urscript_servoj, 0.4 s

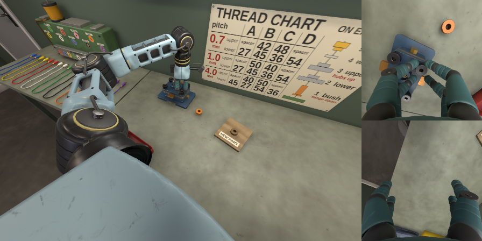R joints 168 50 -147 116 -47 87 172, 377 -252 268, -2 1 -100, 66 75 0, 112, tips 19 -66 131, 19 66 131, -19 66 131, -19 -66 131. L joints 57 74 -51 97 -98 98 -119, 458 420 91, 0 0 -100, -74 -67 0, 10, tips 19 13 131, 19 -13 131, -19 -18 133, -19 13 131. Torso joints 682. Base. Head 47 52. Camera 106 52 515, 41 45 -79, 73 -68 0
servoj([2.9340, 0.8681, -2.5584, 2.0248, -0.8181, 1.5144, 3.0011]) # right
rq_move(0) # right
set_thumb([0.019, -0.066, 0.131]) # right
set_index([0.019, 0.066, 0.131]) # right
set_middle([-0.019, 0.066, 0.131]) # right
set_ring([-0.019, -0.066, 0.131]) # right
servoj([0.9991, 1.2930, -0.8898, 1.6854, -1.7040, 1.7136, -2.0710]) # left
rq_move(232) # left
set_thumb([0.019, 0.013, 0.131]) # left
set_index([0.019, -0.013, 0.131]) # left
set_middle([-0.019, -0.018, 0.133]) # left
set_ring([-0.019, 0.013, 0.131]) # left
set_torso([0.682])
set_base([0.000, 0.000, 0.0000])
set_head([0.8163, 0.9163])

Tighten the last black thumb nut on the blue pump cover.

servoj([2.9319, 0.8655, -2.5573, 2.0231, -0.8173, 1.5135, 3.0011]) # right
servoj([0.9689, 1.2940, -0.8553, 1.6938, -1.7122, 1.7136, -0.9012]) # left
set_middle([-0.019, -0.013, 0.131]) # left
set_base([0.000, 0.000, 0.0008])
